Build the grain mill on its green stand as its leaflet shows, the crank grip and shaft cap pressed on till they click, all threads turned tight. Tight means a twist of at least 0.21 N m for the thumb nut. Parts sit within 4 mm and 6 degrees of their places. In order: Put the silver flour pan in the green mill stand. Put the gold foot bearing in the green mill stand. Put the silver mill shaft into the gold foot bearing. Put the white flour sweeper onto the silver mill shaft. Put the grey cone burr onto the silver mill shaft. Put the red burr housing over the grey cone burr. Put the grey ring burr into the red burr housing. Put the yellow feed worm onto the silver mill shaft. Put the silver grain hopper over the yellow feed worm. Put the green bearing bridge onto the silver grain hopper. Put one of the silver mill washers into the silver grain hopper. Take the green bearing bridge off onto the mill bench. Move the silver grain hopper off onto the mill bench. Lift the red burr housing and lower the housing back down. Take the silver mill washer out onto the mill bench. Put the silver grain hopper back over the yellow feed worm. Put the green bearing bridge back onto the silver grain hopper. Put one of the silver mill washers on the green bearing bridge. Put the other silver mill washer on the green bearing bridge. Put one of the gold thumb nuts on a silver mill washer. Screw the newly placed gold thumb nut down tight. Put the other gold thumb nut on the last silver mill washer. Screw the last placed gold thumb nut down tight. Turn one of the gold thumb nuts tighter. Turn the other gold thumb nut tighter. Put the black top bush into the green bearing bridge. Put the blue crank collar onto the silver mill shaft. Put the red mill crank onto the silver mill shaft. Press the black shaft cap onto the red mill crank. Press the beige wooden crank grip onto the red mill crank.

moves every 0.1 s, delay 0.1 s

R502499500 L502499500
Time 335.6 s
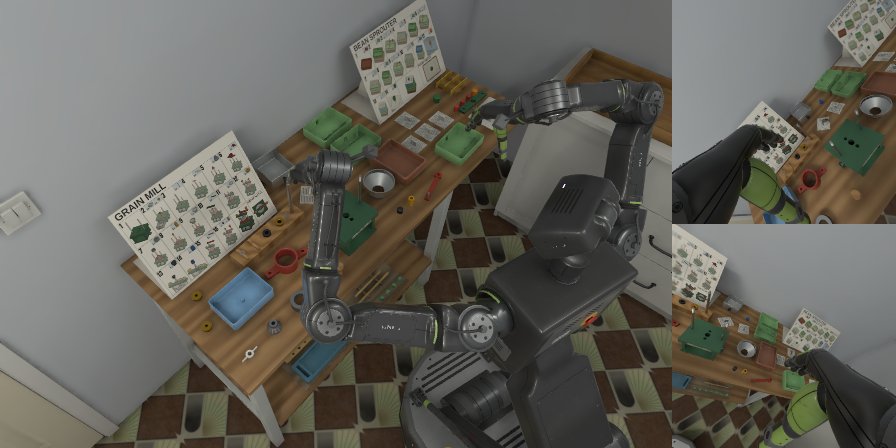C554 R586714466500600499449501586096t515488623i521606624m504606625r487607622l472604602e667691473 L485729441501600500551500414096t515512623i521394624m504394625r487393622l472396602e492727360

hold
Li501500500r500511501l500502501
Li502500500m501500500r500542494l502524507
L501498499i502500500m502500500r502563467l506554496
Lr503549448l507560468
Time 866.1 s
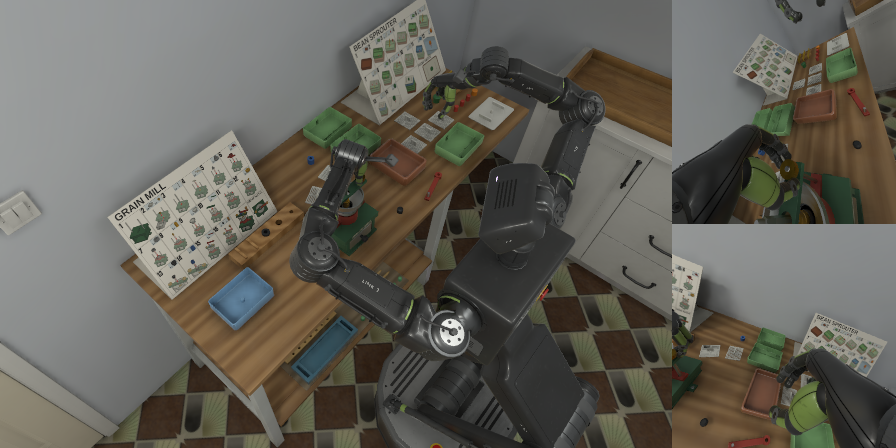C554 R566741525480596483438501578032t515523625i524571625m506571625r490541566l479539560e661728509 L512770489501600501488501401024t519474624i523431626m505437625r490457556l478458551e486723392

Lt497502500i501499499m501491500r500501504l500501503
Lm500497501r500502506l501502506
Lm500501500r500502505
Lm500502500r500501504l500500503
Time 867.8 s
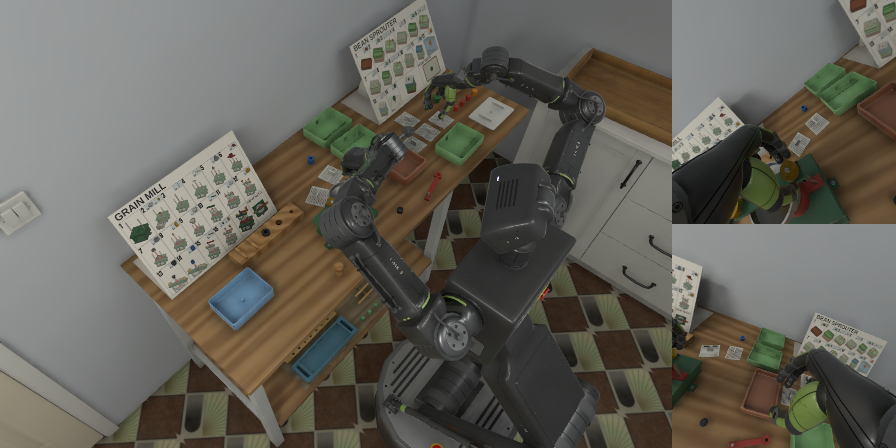C554 R566741526479596483438501578032t515523625i524571625m506571625r490541566l479539560e660728509 L513770489500600501574500433034t515478624i523428625m506428625r490460566l478461559e502706401

hold
Lt500496500i500504500m500504500
hold
Lm500505500
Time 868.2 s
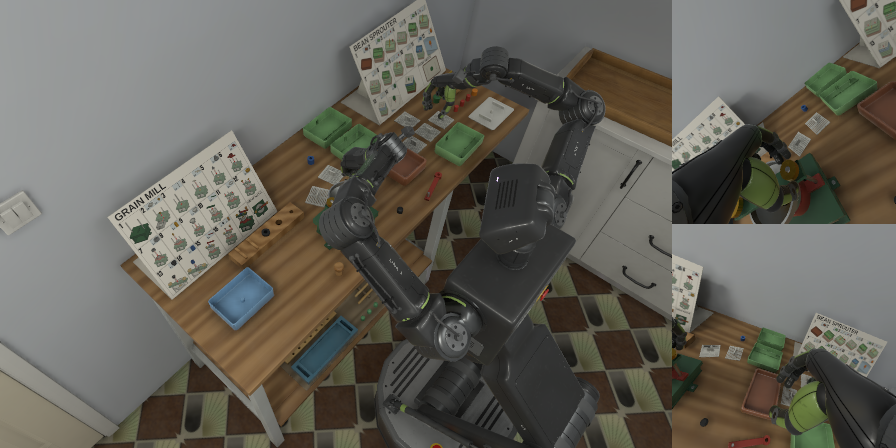C554 R566741525480596483438501578032t515523625i524571625m506571625r490541566l479539560e660728509 L513770489500600500574500433030t515476624i523430625m506431625r490460566l478461559e502706401

Lt500497500i500503500m500505500
Lt500497500i500503500m500505500
L500499499t500497500i500504500m500505500
Lt500502500i500499500m500505500
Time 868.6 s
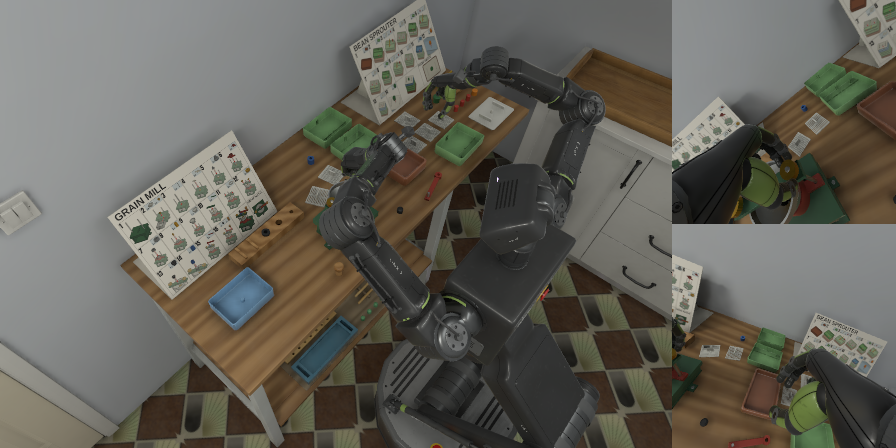C554 R566741525480596483438501578032t515523625i524571625m506571625r490541566l479539560e661728509 L513770489500600500574500433023t515473624i523434625m506437625r490460566l478461559e502706401

Lt500495499i500501500m500501499
Lt501486496i500505498m500504497r500500497l501500498
Lt501482495i499507498m500505497
Lt501487497i499505499r500500497l501500497
Lt501486497i499506499m500506498r500500497
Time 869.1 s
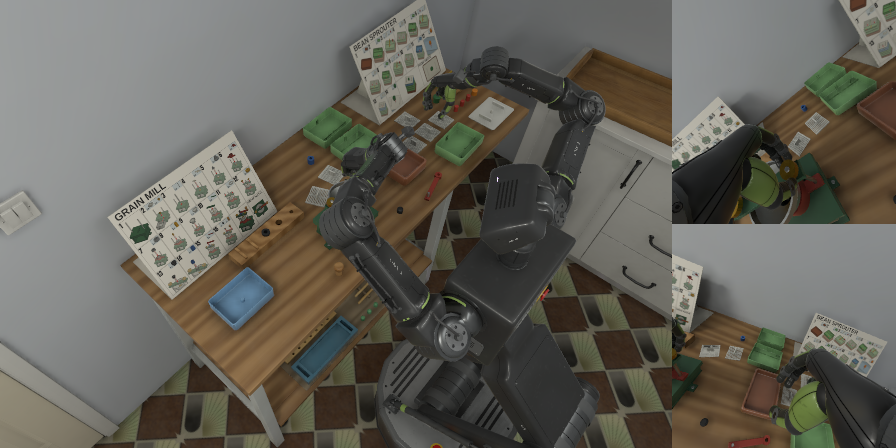C554 R566741525480596483438500578032t515523625i524571625m506571625r490541566l479539560e661728509 L513770489500600500574500433021t515472624i523434625m506437625r490460564l479461558e503706401

Lt501486496i499507498r500500497l501500498
Lt501485496r500500497l500500498
Lt501484495m499507497r500500497l500500498
L500499499500507500500l500500498
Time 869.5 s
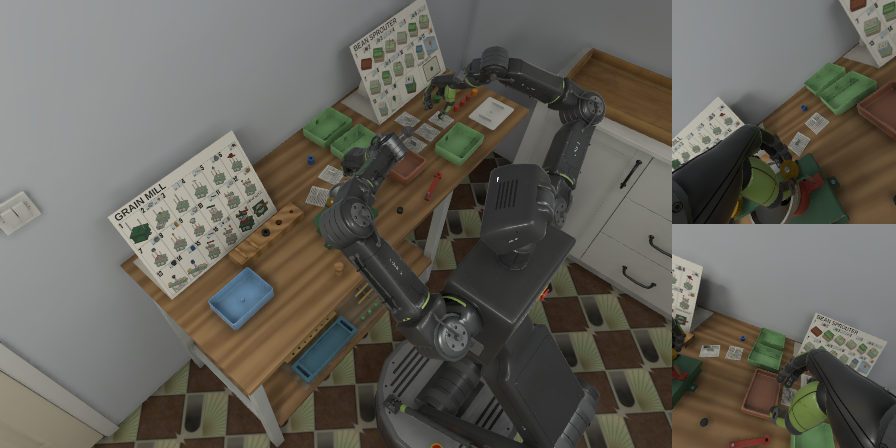C554 R566741525480596483438501578032t515523625i524571625m506571625r490541566l479539560e661728509 L513770489500600500574500433020t515472624i523435625m507438625r490460560l479461555e503706401

L500499499500520500500t502481494i499508498m499508497r500499497l500499498e486505489
L500499499500529499500t502479493i499510497m500509496l500499498
L500499499500531499500
L501499499500532500500t497480493m501507497r499499499l500499499
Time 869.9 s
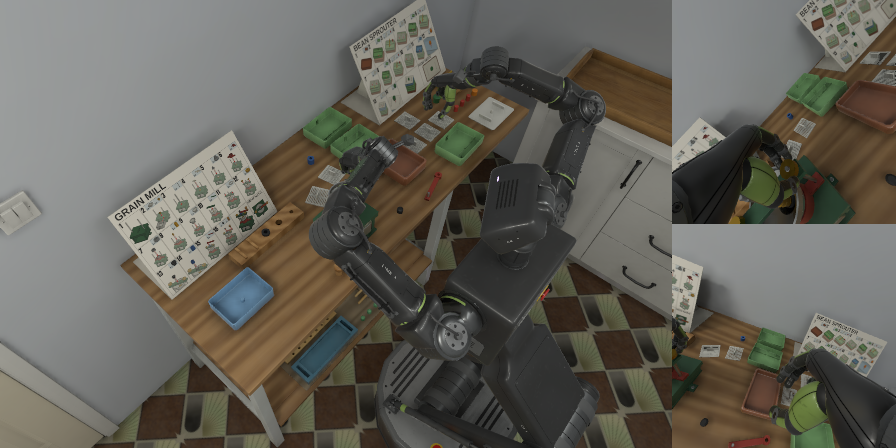C554 R566741525480596483438500578032t515523625i524571625m506571625r490541566l479539560e661728509 L513770489501600500550499413019t520471624i523434625m505439624r490459557l479460552e497708397

L502499500501532500500t494480493e482519489
L503499500501533500500t491481494i499511497r500499499l500499499
L501499498500533500500
L500499498500525499500t489481494i499509498m500508497r500498499
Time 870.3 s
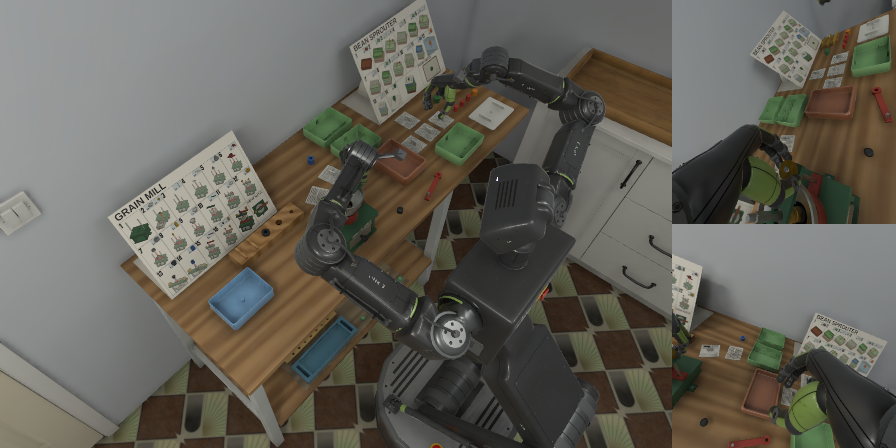C554 R566741526479596483438501578032t515523625i524571625m506571625r490541566l479539560e661728509 L513770489500600500505500400019t523471624i523435625m506438624r490458556l478459551e489717392

L500499498500513499500
hold
hold
hold
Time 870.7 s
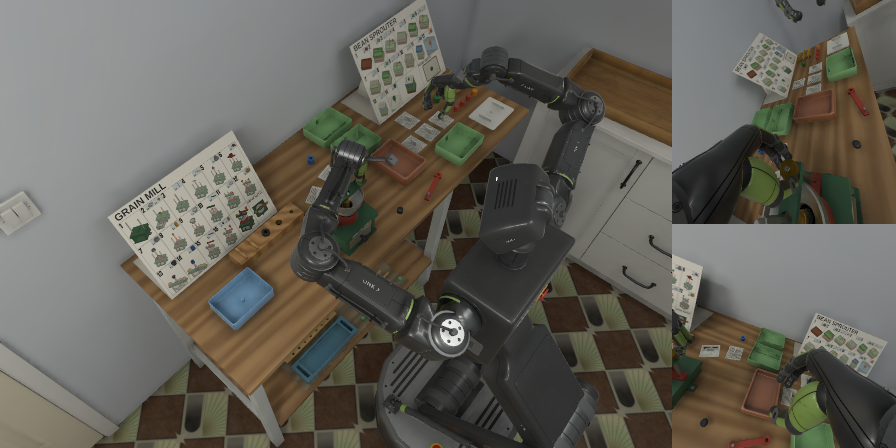C554 R566741525480596483438501578032t515523625i524571625m506571625r490541566l479539560e661728509 L512770489501600500488500401019t518470624i524434625m505439624r490457556l478458551e486723392

Lt496490497i499506498m500504498
Lt501500500i500499500m501500500
Lt500502500i500498500m500498500
Lt500504500i500496500m500496500
Lt498505500i500494500m500492500r500501502l500501501
Lt497505500i500497500m501491500r500504504l501503503
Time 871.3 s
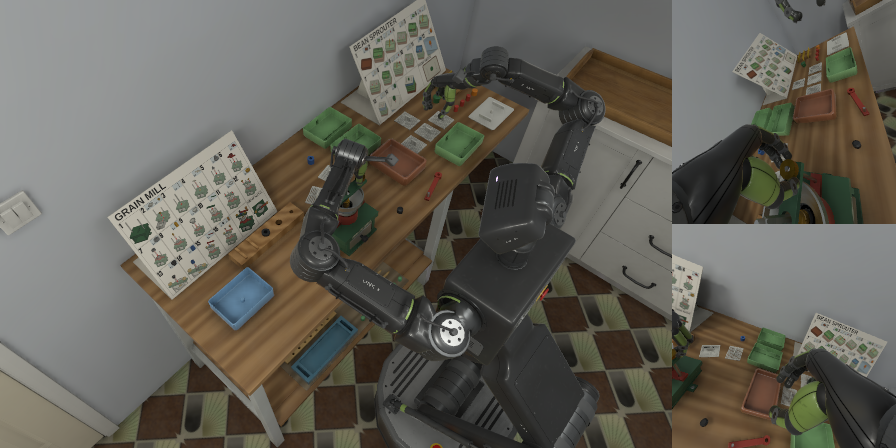C554 R566741525480596483438501578032t515523625i524571625m506571625r490541566l479539560e661728509 L513770489501600500488500401025t519473624i524431625m505436625r490457556l478458551e486723392

Lr500501505l501502505
Lt498501500i500501500m501498500r500501503
Lr500499504l500500502
Ll500500502
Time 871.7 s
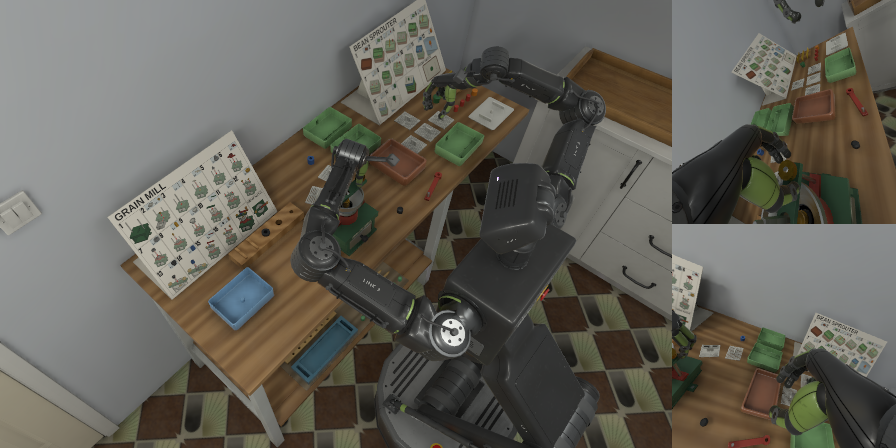C554 R566741525480596483438501578032t515523625i524571625m506571625r490541566l479539560e661728509 L513770489501600500488500401035t516478624i524428625m506428625r490459561l479461555e486723392

Lr500499503
Lm500501501r500500502l500500502
hold
L500499498500491500500r500501501l501500502
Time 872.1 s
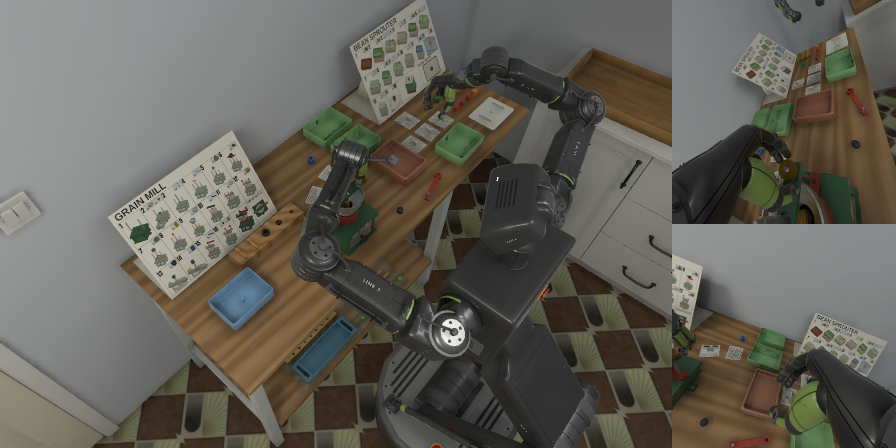C554 R566741525480596483438501578032t515523625i524571625m506571625r490541566l479539560e661728509 L513770489501600500488500401034t515478624i524428625m506428625r490458564l478461558e486723392

L500499498500474501500r500501501e513475501
L501498499500461501500
L501498499501458500500r500501501
L500499499501457500500e528473517
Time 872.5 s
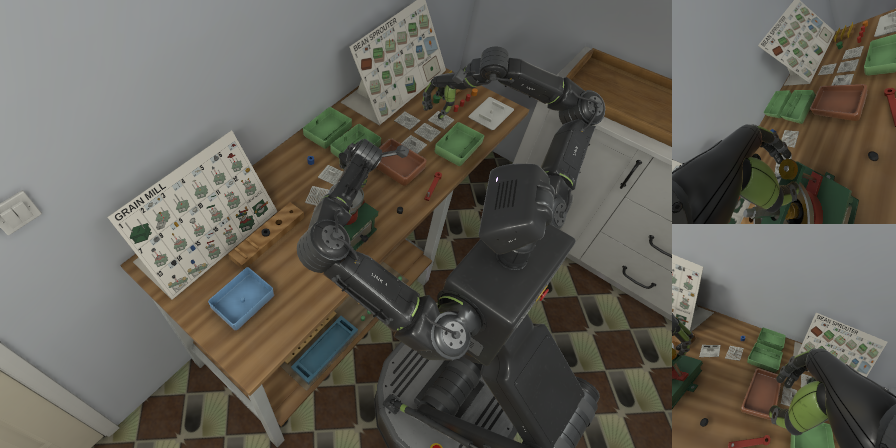C554 R566741525480596483438501578032t515523625i524571625m506571625r490541566l479539560e661728509 L513770489501600499521499402034t515478624i524428625m506429626r490459565l479461559e491714393

L499499498500457500500
L499498499500467501500
L500499499500483500500
hold
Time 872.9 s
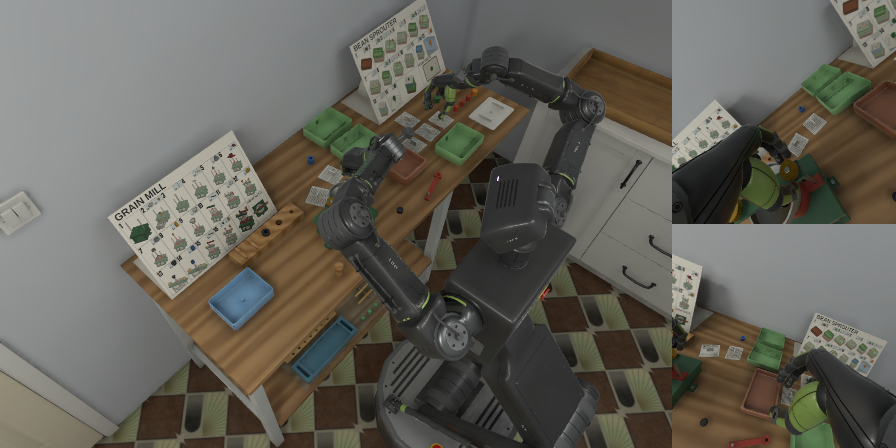C554 R566741526480596483438501578032t515523625i524571625m506571625r490541566l479539560e661728509 L513770489500600500571500430034t515478624i524428625m506429626r490460566l479461559e502706400

L500499498500500500500
hold
Lt500496500i500505500m500506500
hold
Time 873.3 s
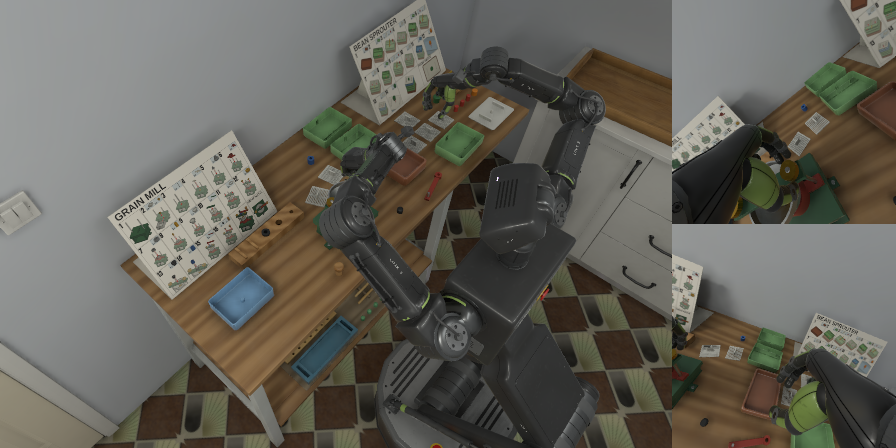C554 R566741525480596483438501578032t515523625i524571625m506571625r490541566l479539560e661728509 L513770489501600500574500433034t515478624i524428625m506429626r490460566l479461559e503705401

Lt500496500i500505500m500506499
L500499498t500496500i500505500m500506499
Lt500499500i500505500m500505500
Lt500497499i500502499m500501499
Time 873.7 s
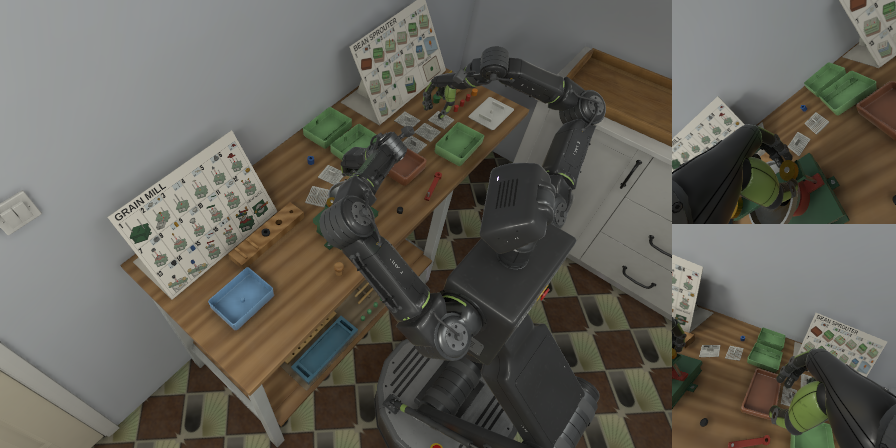C554 R566741525479596483438501578032t515523625i524571625m506571625r490541566l479539560e661728509 L513770489501600500574500433023t515474624i524434626m506437625r490460566l479461559e503705401

Lt501488497i499506498m500504498r500499498l500500498
Lt501480494i498509497m500507496r500500497
Lt502478493i498511497m499509496r500500497l501500497
Lt502478493i498512496m499510496r500500497
Lr500500497l501500497
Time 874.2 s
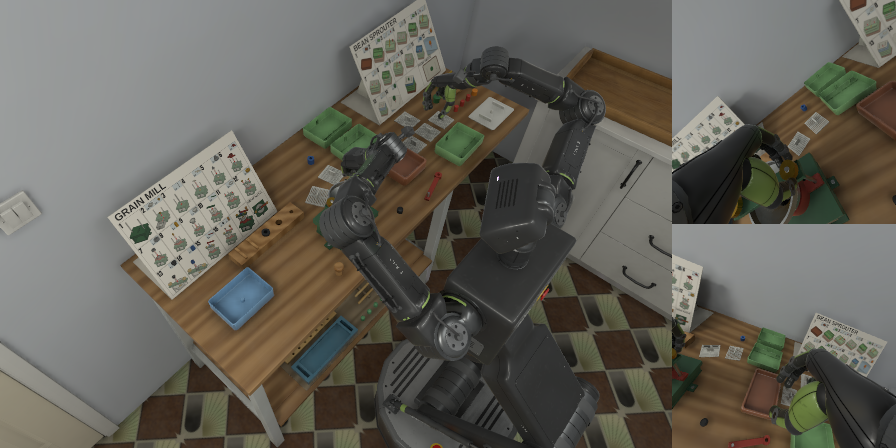C554 R566741525480596483438501578032t515523625i524571625m506571625r490541566l479539560e661728509 L513770489501600500574500433020t516471624i524435625m506438624r490460563l479461557e503705401

Lr500500497
Lm500508497r500500497l500500498
L500499499500507500500t501479493r500500497l500500498
L500499499500520500500e487505489
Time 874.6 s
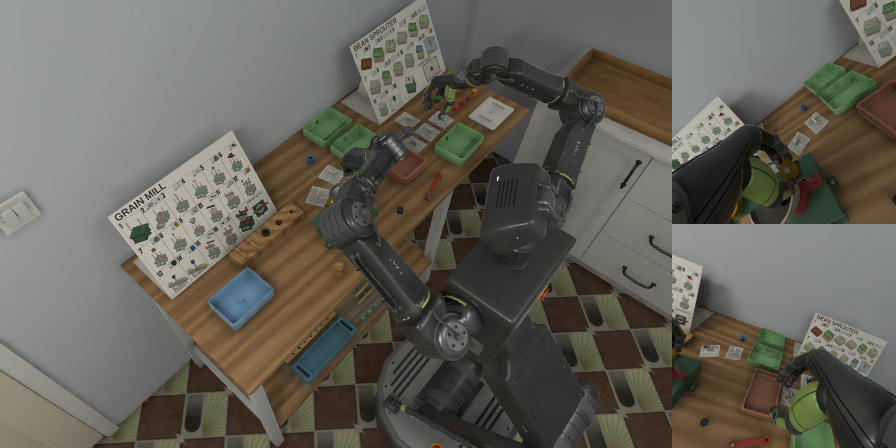C554 R566741525480596483438501578032t515523625i524571625m506571625r490541566l479539560e661728509 L513770489501600500574500433019t516471624i524435625m506439624r491460560l479461554e503705401

L500499498500529500500
L500499499500532500500r499499499l500499499
L501499499500532500500
L502499499501532499500t493479493i498513496m501506498l500499499
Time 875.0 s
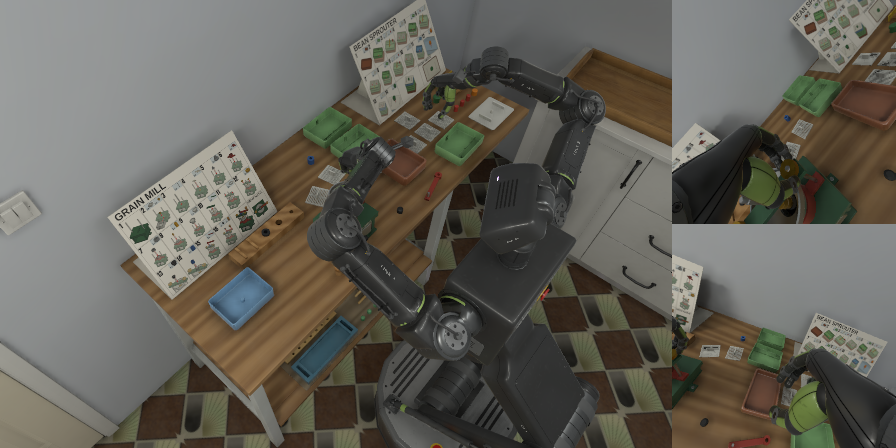C554 R566741525480596483438500578032t515523625i524571625m506571625r490541566l479539560e661728509 L513770489500600500550500413019t520471624i524435625m505440624r491460558l479461553e495710395

L503498499501533499500t490480493m501504498r500499499l500499499e483522492
L503498499500533500500t488480493i499514496
L502499499500526500500t487480493m501507497r500499499l500499499
L500499498501513500500
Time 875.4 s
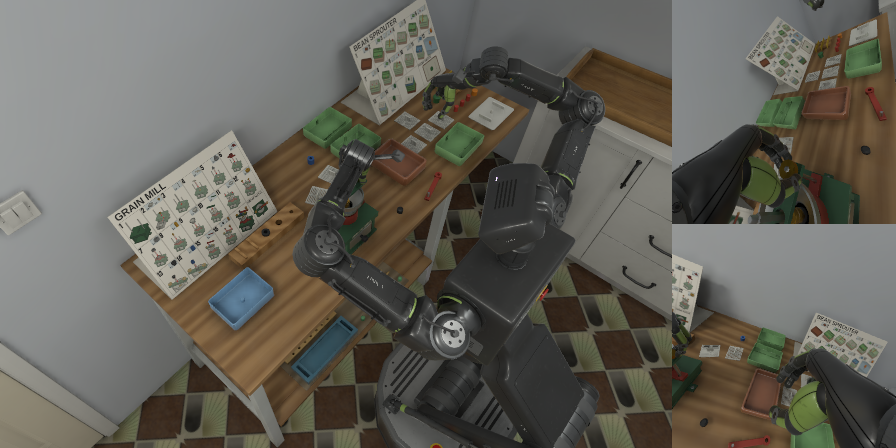C554 R566741526480596483438501578032t515523625i524571625m506571625r490541566l479539560e661728509 L513770489500600500499500400018t524470624i523435625m506438625r490459557l478459551e488719392

L499499497500504500500t486480493i499509497m500510496r500498499
hold
L500499498
Lt498490497i499506499m501505498
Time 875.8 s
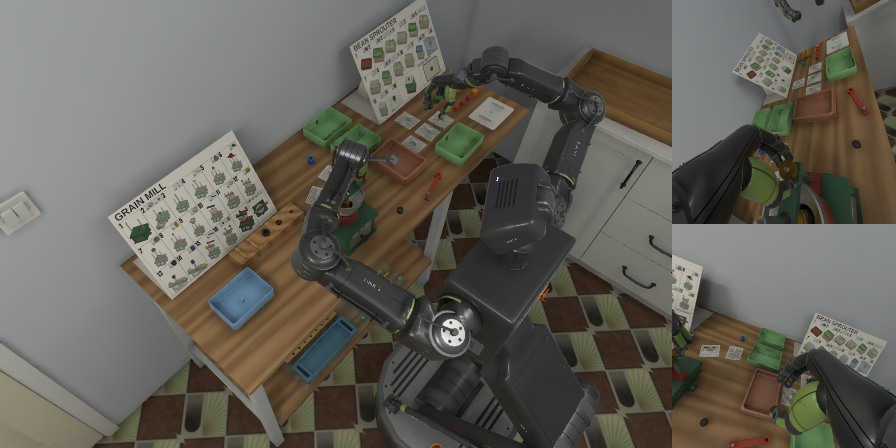C554 R566741525479596483438500578032t515523625i524571625m506571625r490541566l479539560e661728509 L513770489500600500488500401019t514470624i525436625m505437625r490457556l478458551e486722392

Lt503500500i500501500m501500500r500501500
Lt503502500i500498500m500498500
Lt502504500i499496500m500496500
Lt500506500i499494500m500492500r500501502l500501501
Lt499505500i499494499m501492499r500501506l500501503
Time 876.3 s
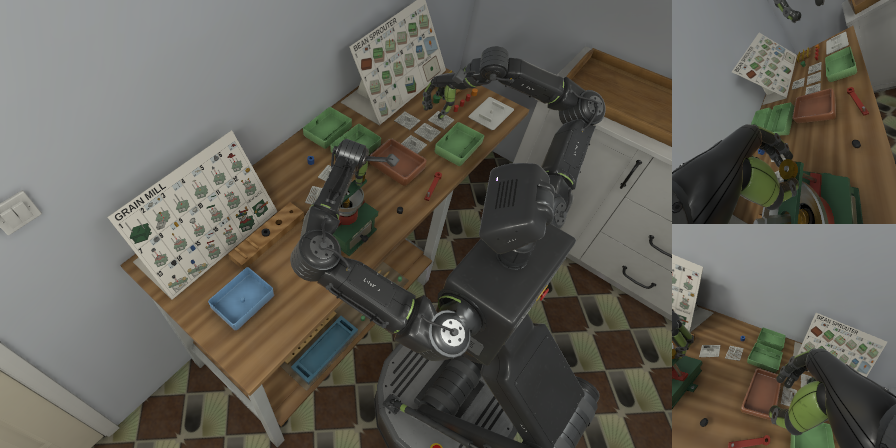C554 R566741525480596483438501578032t515523625i524571625m506571625r490541566l479539560e661728509 L513770489501600500488500401026t517474624i525432626m505433625r490458556l478459551e486722392

Li499497500m501496500r500500505l501503504
Li499500500r500501503l501501505
Lt499500500m500501500r500500502
Lm500501500r500500502l500500503
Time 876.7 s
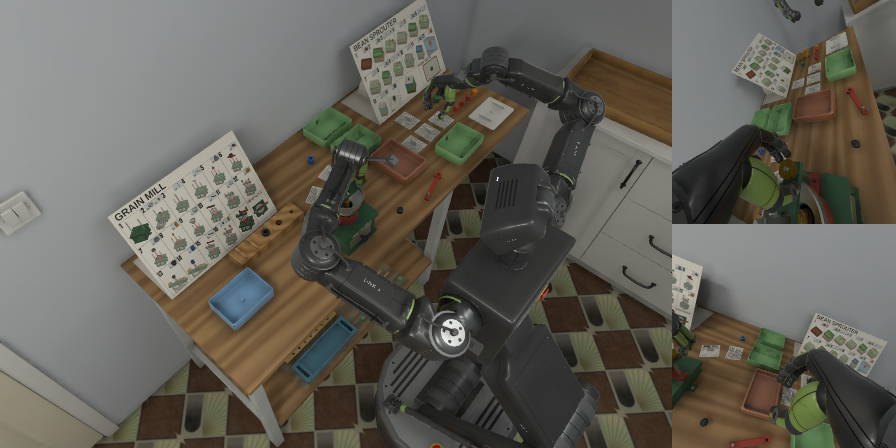C554 R566741525480596483438501578032t515523625i524571625m506571625r490541566l479539560e661728509 L513770489501600500488500401035t516478624i524428625m506428625r490459561l479461555e486722392

Lr500500502
Lr500500502l500500502
Lr500500502
L500499499500491500500
L500499499500473500500r500501502
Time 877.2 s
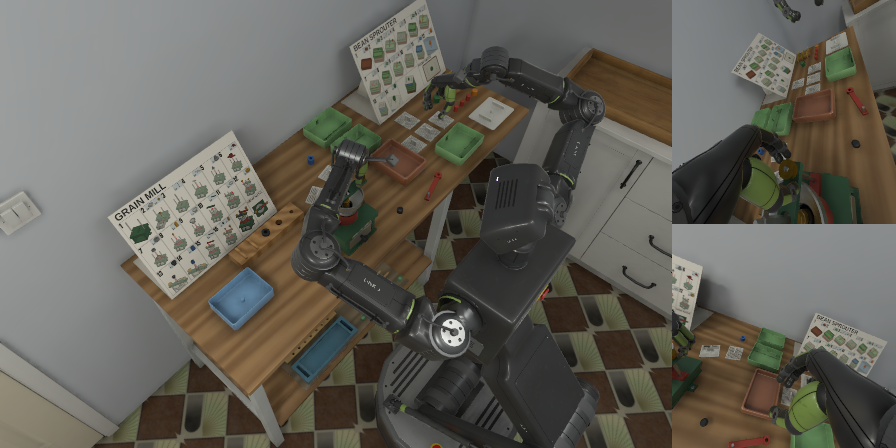C554 R566741525480596483438501578032t515523625i524571625m506571625r490541566l479539560e661728509 L513770489501600500490500401034t515478624i524429625m506429625r490459565l478461559e486722392

L500499498500461500500e521466505
L501498498501458500500
L500498499501458501500l500500501
L500499499500457501500
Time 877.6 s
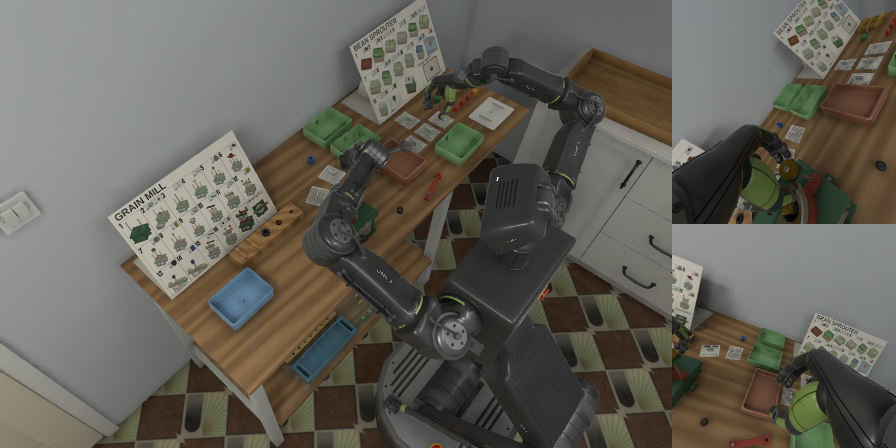C554 R566741525479596483438500578032t515523625i524571625m506571625r490541566l479539560e661728509 L513770489501600500544500410034t515478624i524429625m506429625r491460566l479461559e494711394

L499499499500466500500e527486520
L500499498500484500500
hold
hold
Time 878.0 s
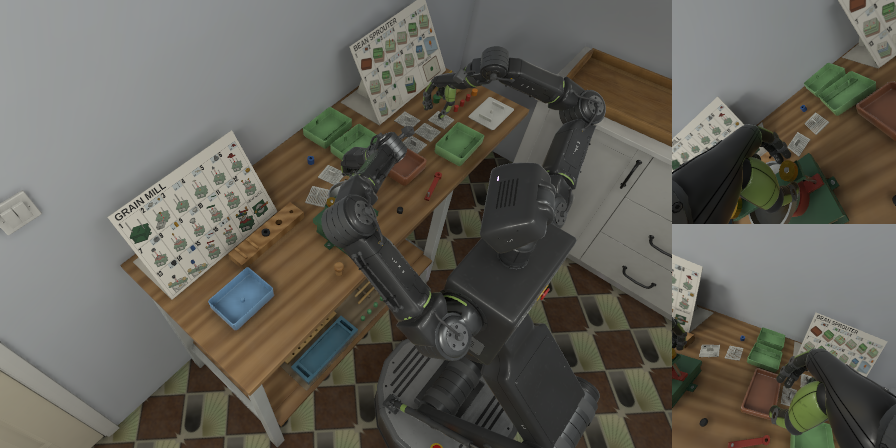C554 R566741526479596483438501578032t515523625i524571625m506571625r490541566l479539560e661728509 L513770489500600500574500433034t515478624i524429625m506429625r490460566l478461560e503704401

L500499498500500500500
hold
hold
L500499499
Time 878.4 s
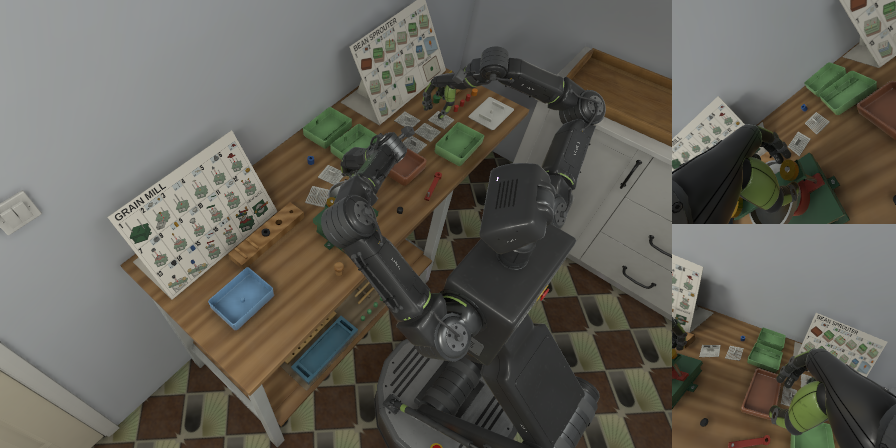C554 R566741525480596483438501578032t515523625i524571625m506571625r490541566l479539560e661728509 L513770489500600500574500433034t515478624i524429625m506429625r490460566l478461560e504704401

Lt500496500i500505500m500505500
hold
Li500505500m500505500
Lt500497500i500505500m500505500
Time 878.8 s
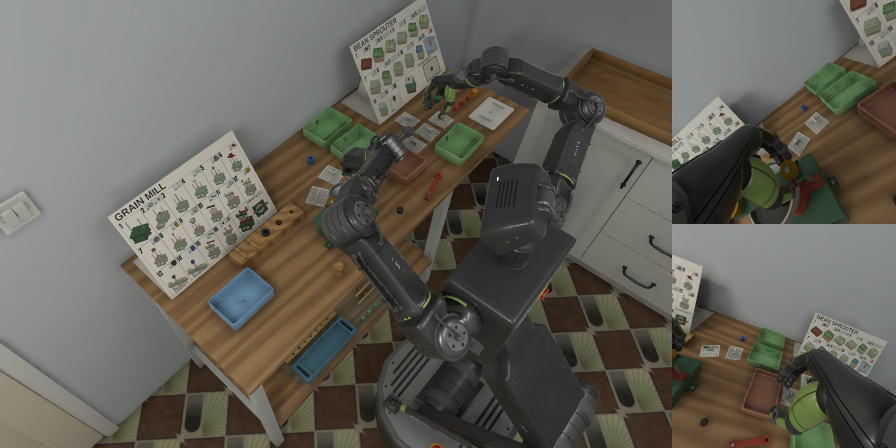C554 R566741525479596483438501578032t515523625i524571625m506571625r490541566l479539560e661728509 L513770489500600500574500433026t515474624i524433625m506433625r490460566l478461560e504704401

Lt500497500i500505500m500505500
Lt500501500i500501500m500505500
Lm500505500
Lt500495499i499505499m500502499r500500499l501500499
Lt501486497i499509498m499505497r500500497l501500497
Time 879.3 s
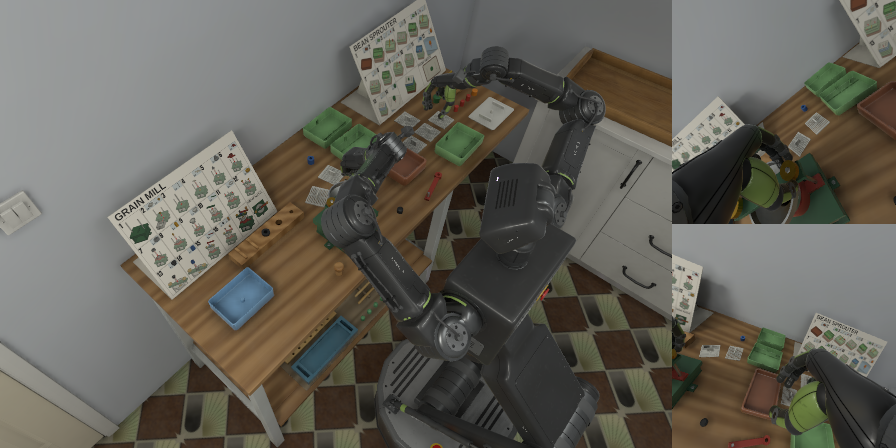C554 R566741525480596483438501578032t515523625i524571625m506571625r490541566l479539560e661728509 L513770489500600500574500433023t515475624i524435626m507438626r490460566l478461560e504704401

Lt501483496i499510497m499507496
Lr500500497l501500497
Lt501484496i498510497m500507497r500500497
Li498511497l500500498
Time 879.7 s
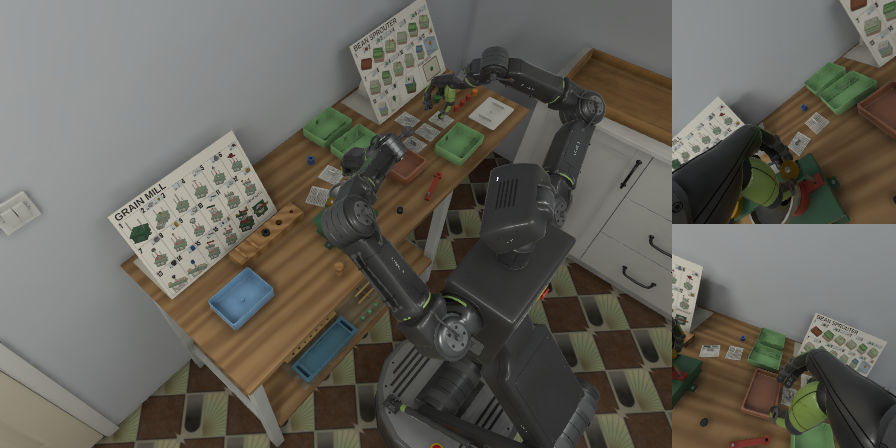C554 R566741525480596483438501578032t515523625i524571625m506571625r490541566l479539560e661728509 L513770489500600500574500433019t515472624i524436626m506439625r491460563l479461556e504704401

Lt501483495r500500497l500500498
Ll500500498
L501499499500502500500i498512496m500507497r499500497l500499498
L501499499500513500500t501482494l500499498
L501499499500526500500t502481494i498513496m500508497r500499498l500499498
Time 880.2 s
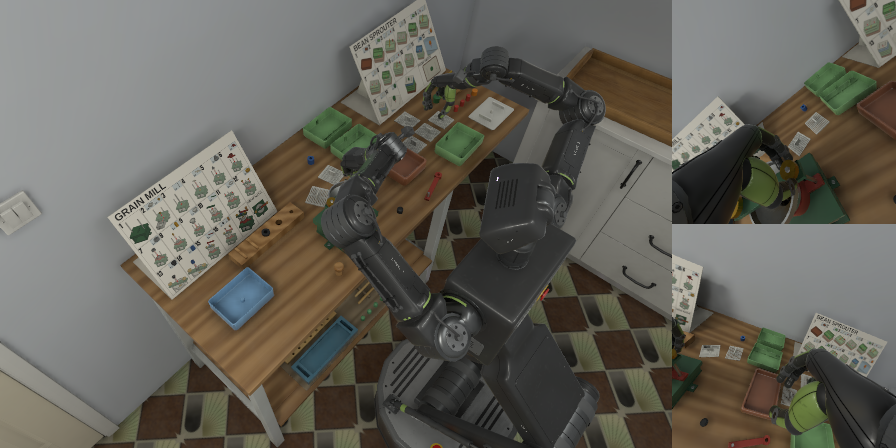C554 R566741525480596483438501578032t515523625i524571625m506571625r490541566l479539560e661728509 L513770489500600500574500432019t515472624i524436626m506439625r491460559l479460554e503705401

L501499499500532499500t501479493i499514495
L502499499500533499500t498478493i499515495r500499499l500499499e478516485
L502499499501533500500i498516495r499499499
L503499499501532500500t493479493l500499499
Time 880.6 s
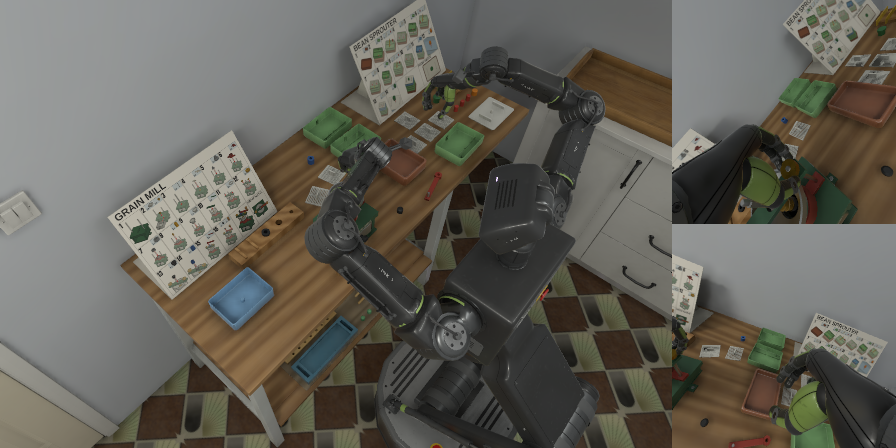C554 R566741525480596483438501578032t515523625i524571625m506571625r490541566l479539560e661728509 L512770489501600499540499408018t521471624i525435626m505442624r491460557l479459552e494710395

L503499499500533499500t490479493m501504498r500498499
L504499499500532499500t488480493i498517494
L504499498501521500500
Lt486480493m501503499
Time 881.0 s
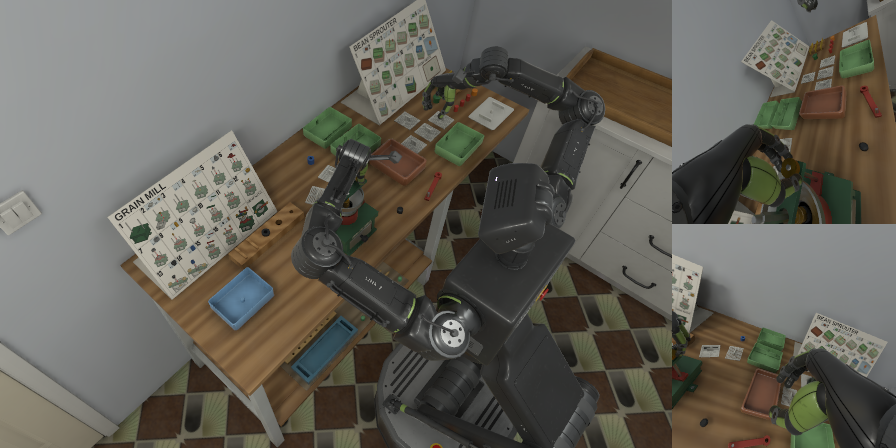C554 R566741525480596483438501578032t515523625i524571625m506571625r490541566l479539560e661728509 L512770489500600500495500400017t524470624i524434626m505443624r490458556l478458551e487720392

hold
Lt499483494i497518494
L506498497t505491497i498513496
Lt505501501i499504499m500499500
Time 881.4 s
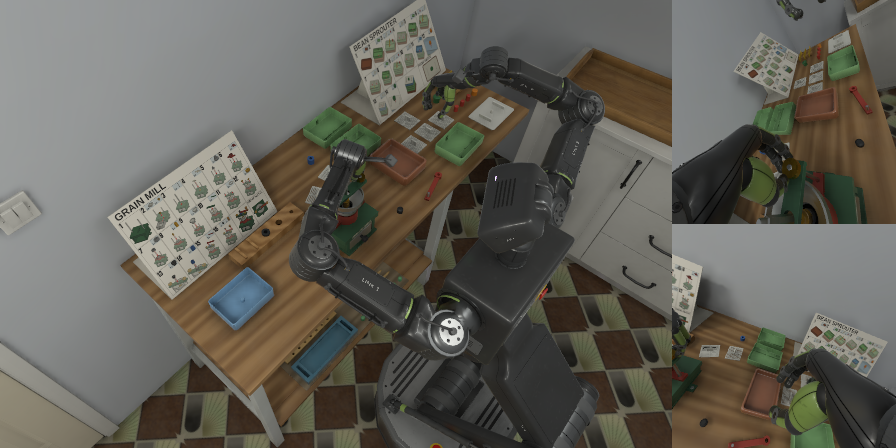C554 R566741526480596483438501578032t515523625i524571625m506571625r490541566l479539560e661728509 L511771489500600501488501401007t506462621i525436626m506445623r490458556l478458551e486722392

Lt503506502i500498500m500498500
Lt503508502i500496500m500496500
Lt503509501i500495500m500494500
Lt505512501i499494499m501485501r500500503l500502504
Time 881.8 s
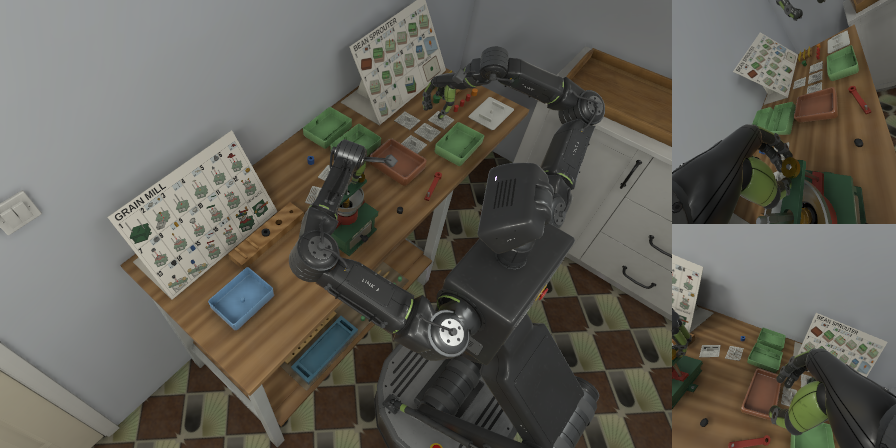C554 R566741525480596483438500578032t515523625i524571625m506571625r490541566l479539560e661728509 L511770489500600500488500401017t508469623i525431626m505442624r490458556l478458551e486722391

Lt505507501m501483501r500501504l500501503
Li499499500m501486501r500502507l501502506
Lt502500501i500502500m500497501r500501504l500500503
Lm500503500r500500503l500500503
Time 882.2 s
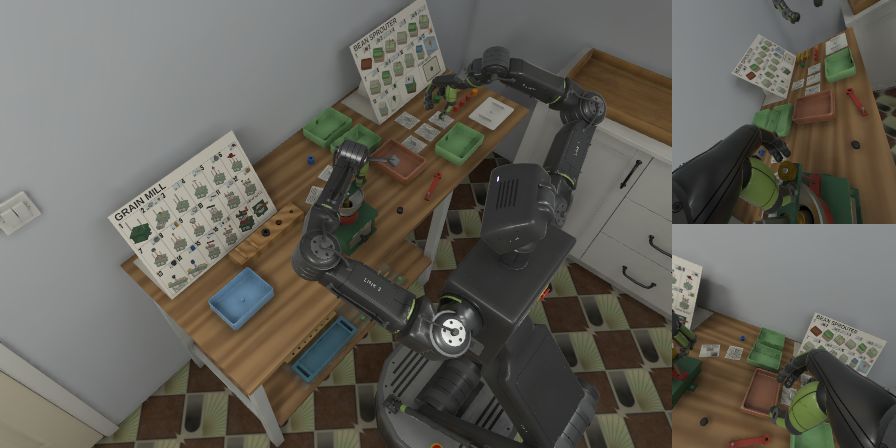C554 R567741525479596483438500578032t515523625i524571625m506571625r490541566l479539560e661728509 L514770489500600500487500401037t514478624i524427625m506424625r490459562l479460556e486722392

Lt501500500m500504500r500500502l500500502
Lt501500500r500501503
Lr500500502
L501498499t501503500i500497500m500497500r500500502l500500501
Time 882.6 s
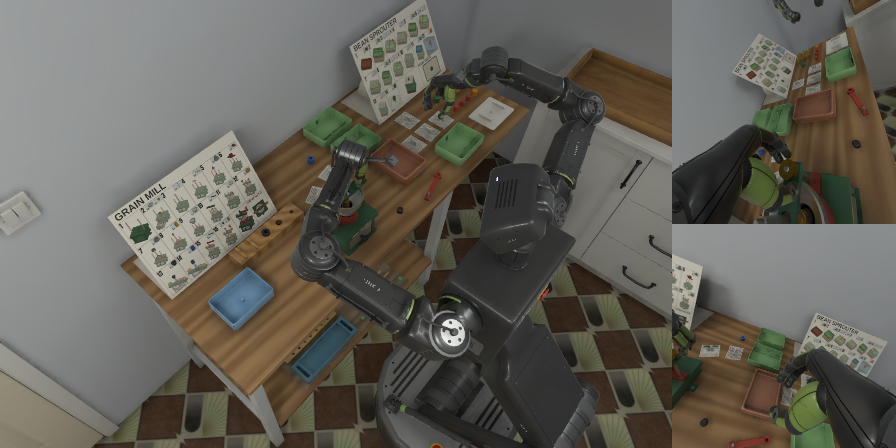C554 R566741525480596483438501578032t515523625i524571625m506571625r490541566l479539560e661728509 L513770489500600500488500401034t515477624i524429625m506428625r490460565l478460558e486722392

L501492498
L500485498m500498500e503493499
L497476496500497500500t500501500l501501501e505486497
L495468493500493500500e506482494
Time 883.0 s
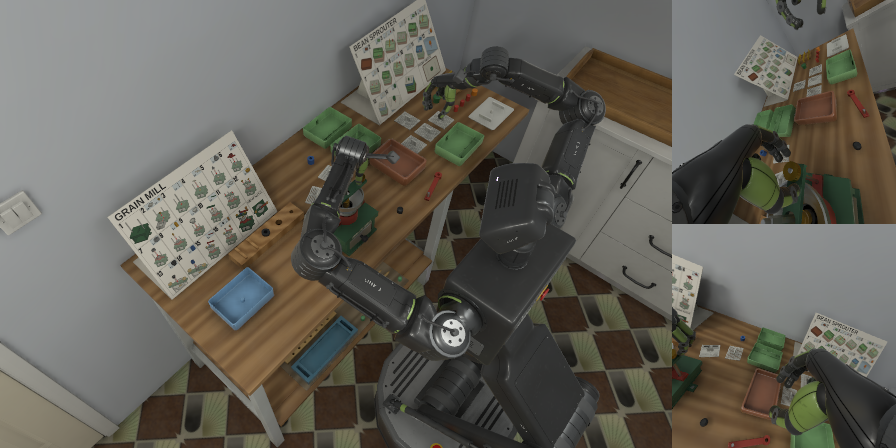C554 R566741525480596483438501578032t515523625i524571625m506571625r490541566l479539560e661728509 L513767489500600500488500401039t515480624i524426625m506426625r490460566l478460559e487721392

L492462489500489500500e507479490
L489460486500485500500e508477487
L488466484500483500500e508478486
L487475483500482500500e507481486
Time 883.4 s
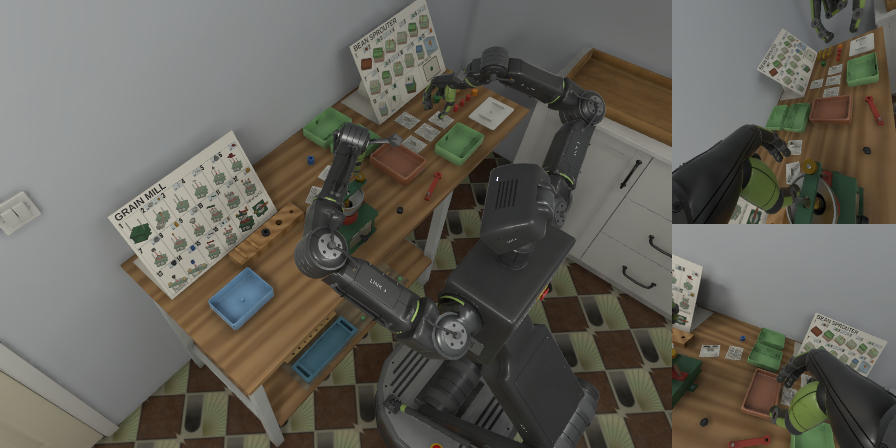C554 R566741525480596483438501578032t515523625i524571625m506571625r490541566l479539560e661728509 L509750484500600500507500400040t515480624i524426625m506426625r490460566l479461560e490712387

L486487484500482500500e505485486
L486494484500482500500
R500499499 L486498483500481500500
L486500483500481500500
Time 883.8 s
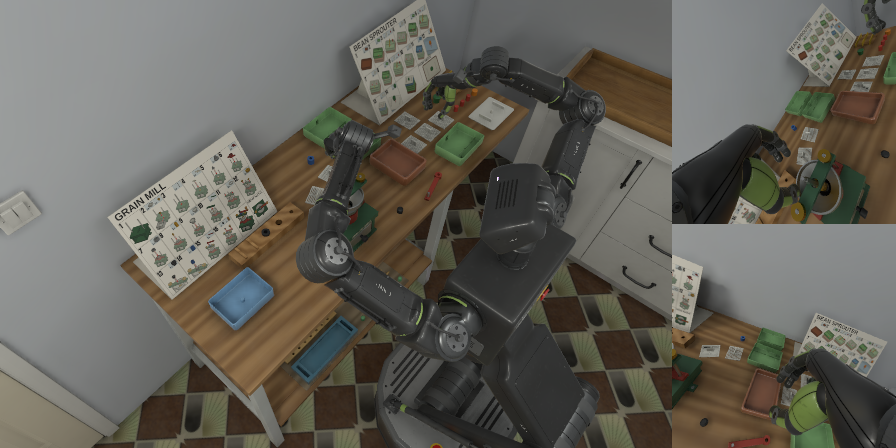C554 R566741525480596483438501578032t515523625i524571625m506571625r490541566l479539560e661728509 L503745479501600501531500405040t515480624i524426625m506426625r490460566l479461560e492705380

L487505484500482500500
L487513484499482500500
L487524484499482500500e501497494
L487531485500483500500e500499496
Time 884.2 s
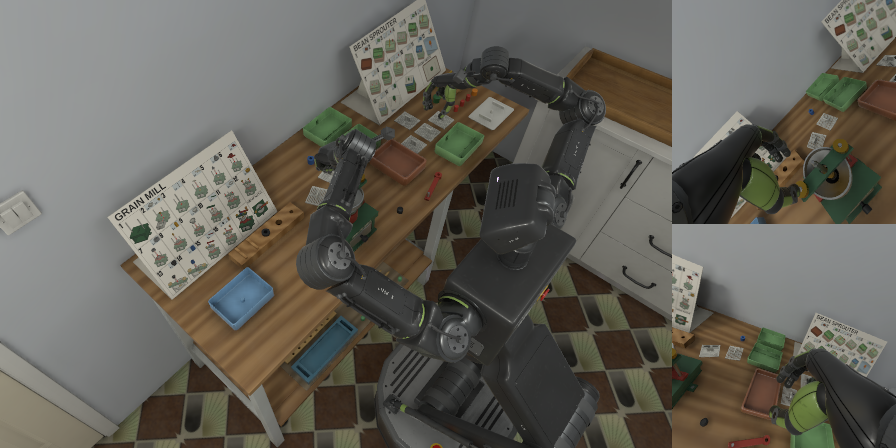C554 R566741525480596483438501578032t515523625i524571625m506571625r490541566l479539560e661728509 L497750471501600500559500419040t515480624i524426625m506426625r490460566l479461560e492702376

L489532486500485501500
L492527489500488500500
L496515494500494500500
L498504497
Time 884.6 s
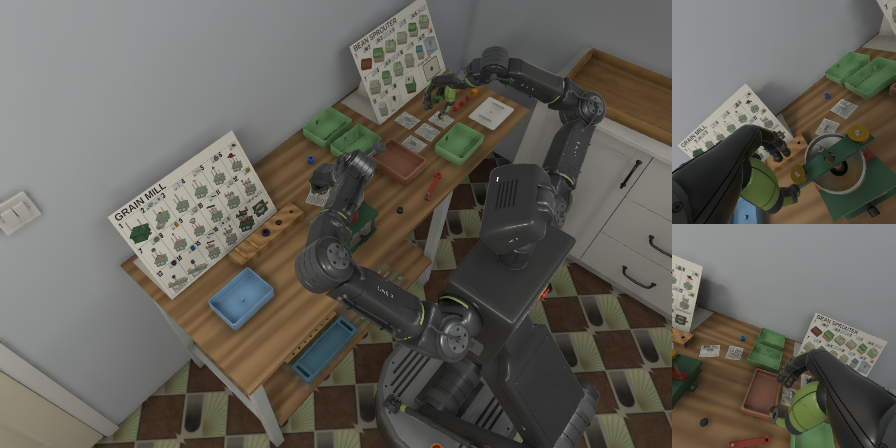C554 R566741525480596483438501578032t515523625i524571625m506571625r490541566l479539560e661728509 L493762467501600500573500432040t515480624i524426625m506426625r490460566l479461560e492703375

hold
L501499498500500500500
hold
hold
L501504500
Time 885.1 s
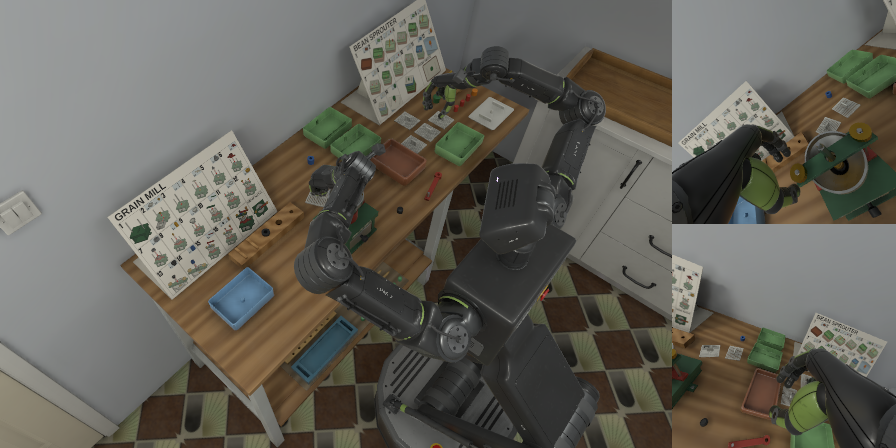C554 R566741525480596483438500578032t515523625i524571625m506571625r490541566l479539560e661728509 L492763466501600500574500433040t515480624i524426625m506426625r490460566l479461560e491703375

L501509500
L501512500
L501512499
L500510499
